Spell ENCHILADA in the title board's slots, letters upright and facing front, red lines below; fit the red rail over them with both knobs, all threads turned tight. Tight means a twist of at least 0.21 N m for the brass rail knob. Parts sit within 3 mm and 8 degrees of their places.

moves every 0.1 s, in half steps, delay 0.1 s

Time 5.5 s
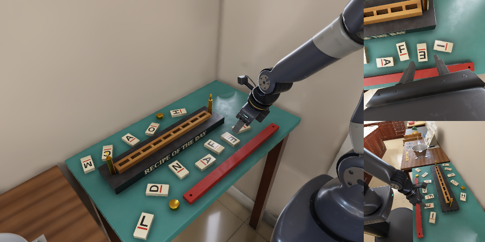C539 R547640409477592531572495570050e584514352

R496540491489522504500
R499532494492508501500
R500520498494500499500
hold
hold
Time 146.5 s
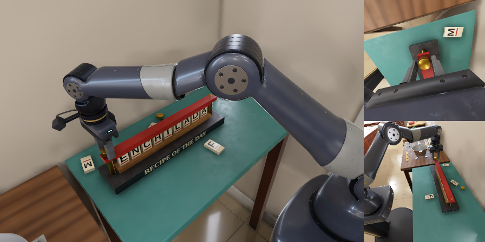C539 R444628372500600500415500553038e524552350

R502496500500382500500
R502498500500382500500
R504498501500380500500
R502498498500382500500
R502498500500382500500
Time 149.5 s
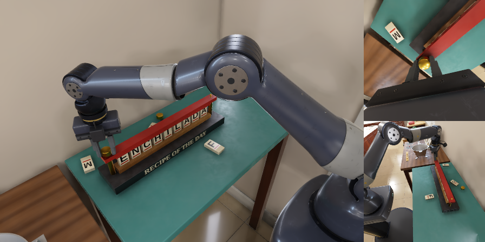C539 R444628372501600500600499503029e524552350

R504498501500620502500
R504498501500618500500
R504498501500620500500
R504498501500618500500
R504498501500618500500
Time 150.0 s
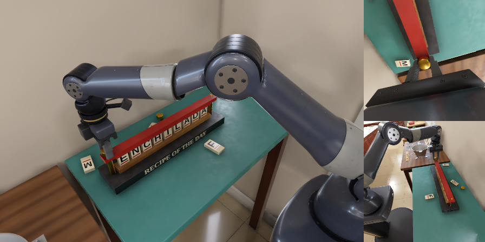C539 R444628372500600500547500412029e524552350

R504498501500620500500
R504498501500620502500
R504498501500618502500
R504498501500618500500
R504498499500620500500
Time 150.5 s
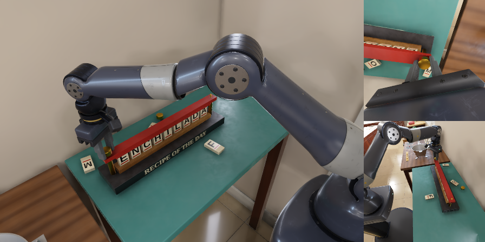C539 R444628372500600500443500418029e524552350

R504498499500620500500
R504498499498620502500
R504498501500618502500
R504498501500618502500
R504498501500618502500
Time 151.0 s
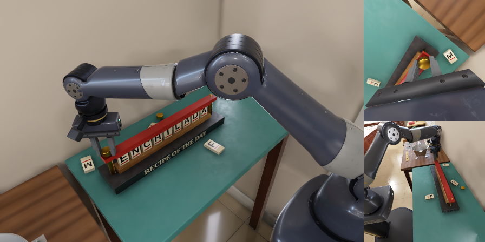C539 R444628372500600500401500516029e524552350

R504498501500618502500
R504498501500618502500
R504498501500620502500
R504498501500620502500
R504498501500612500500
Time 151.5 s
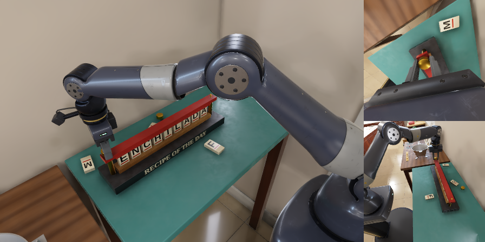C539 R444628372500600500470500595029e524552350

R504498501500570500500
R504498501500524500500
hold
hold
R504498501500500500510
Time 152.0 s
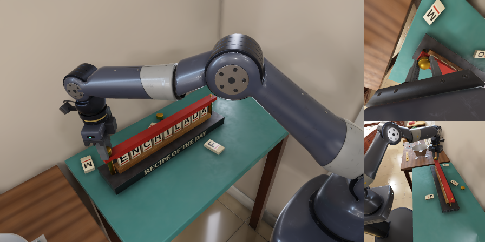C539 R444628372500600500500500600029e524552350

R504498501500500500509
hold
hold
R502498498500492500500
R502498498500450500500
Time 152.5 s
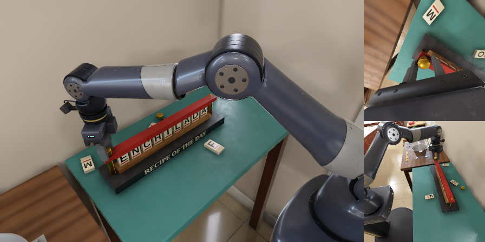C539 R444628372500600500499500600038e524552350

R502498498500406500500
R502498500500384500500
R502498500500382500500
R502498500500382500500
R502498498500384500500
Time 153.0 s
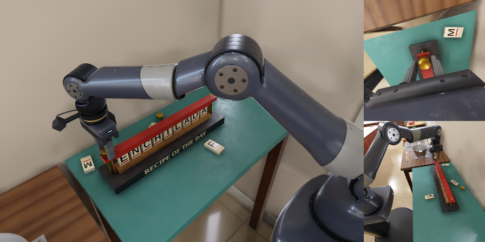C539 R444628372500600500415500553038e524552350

R504498499500382500500
R504498501500380500500
R502496500500382500500
R502498500500382500500
R502498498500380500500
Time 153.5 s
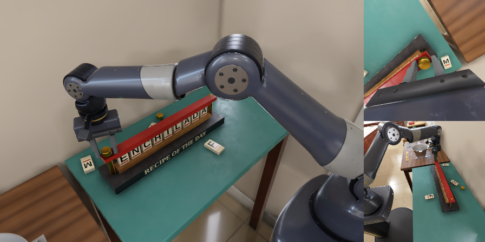C539 R444628372500600500415500448038e524552350

R504498499500380500500
R504498501500382500500
R502498500500384500500
R502498500502382500500
R502498498502382500500
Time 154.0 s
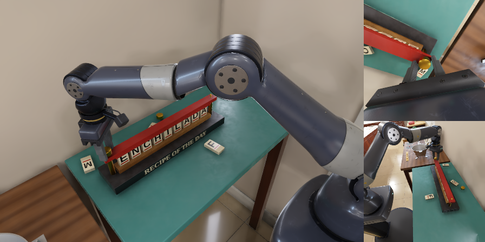C539 R444628372500600500509500400038e524552350

R504498499500380500500
R504498501500380500500
R502498500500384500500
R502496500500382500500
R502498500502380500500
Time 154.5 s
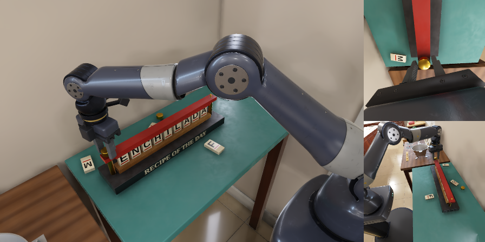C539 R444628372500600499593499463038e524552350

R504498501502380500500
R502498498500382500500
R502498498500382500500
R502498500500382500500
R504498501502390500477
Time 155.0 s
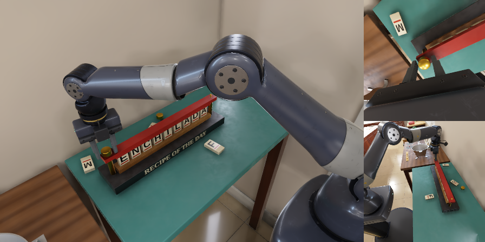C539 R444628372500600500574500567038e524552350

R504498501500432500500
R502496498500476500500
hold
R502496500500508502500
R502496500500548500500
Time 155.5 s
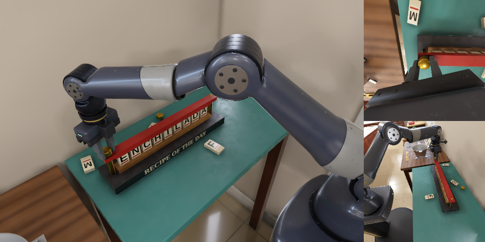C539 R444628372500600500552500585029e524552350

R502496500500594500500
R502496500500616502500
R502496500500620502500
R504496501500620502500
R504496501500620502500
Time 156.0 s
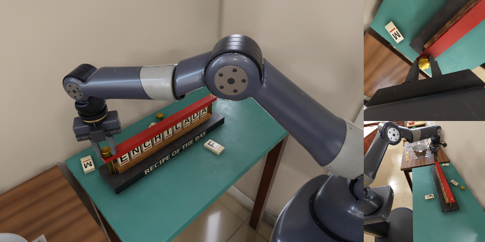C539 R444628372501600500600499502029e524552350

R504496501500616502500
R504496501500620502500
R504496501500620502500
R504498501500620502500
R504496501500618502500
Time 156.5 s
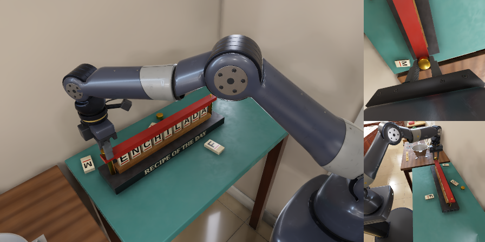C539 R444628372500600500547499412029e524552350

R504496501500618500500
R504496501500618500500
R504496501500618500500
R504496499500620500500
R504498499500620500500
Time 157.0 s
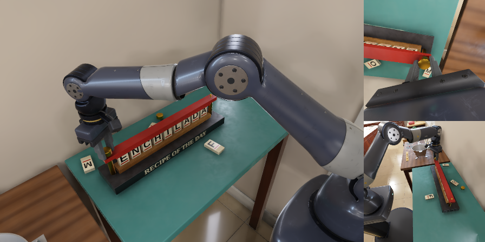C539 R444628372500600500442500418029e524552350

R504496499500618502500
R504496499500618502500
R504496499500618502500
R504496499498618502500
R504496499498618502500
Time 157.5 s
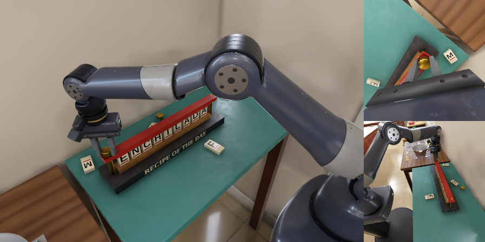C539 R444628372500600500401500515029e524552350

R504496499500620502500
R502496498500620502500
R502496498500618502500
R502496498500618502500
R502496500500610502500
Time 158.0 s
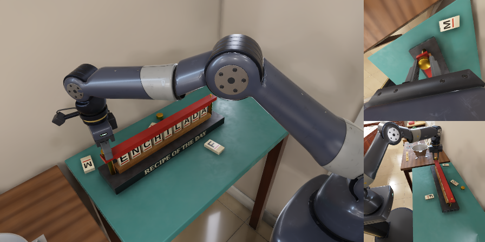C539 R444628372500600500470500595029e524552350

R502496500500568500500
R502496500500526500500
hold
hold
R502496500500500500510
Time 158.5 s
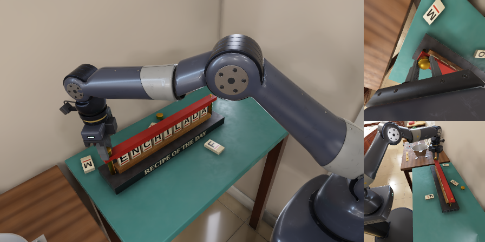C539 R444628372500600500501500600029e524552350

hold
hold
R504500499
R504500499500490500500
R502498498500450500500
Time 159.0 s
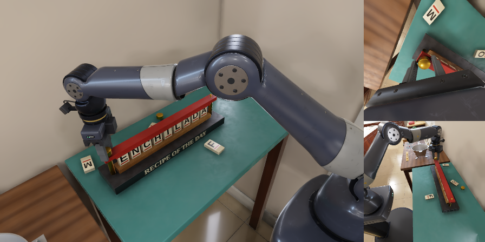C539 R444628372500600500498500600039e524552350

R502498500502406500500
R504498501502386500500
R504498501500382500500
R502498500500380500500
R502498500500382500500
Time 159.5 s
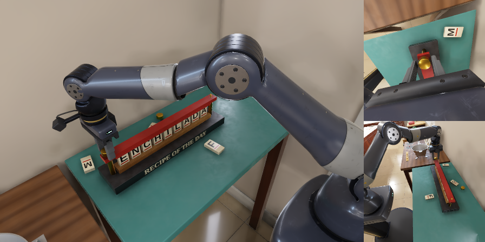C539 R444628372500600500415500552039e524552350

R504498499500382500500
R504498499500382500500
R502496500500382500500
R502496500500382500500
R502498500500382498500
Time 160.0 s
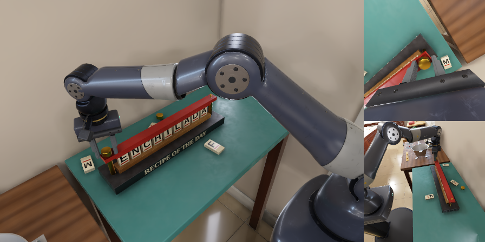C539 R444628372500600500414499448039e524552350

R504498499502380500500
R502498498500380500500
R504498499500380500500
R502500500500382500500
R502498500502382500500
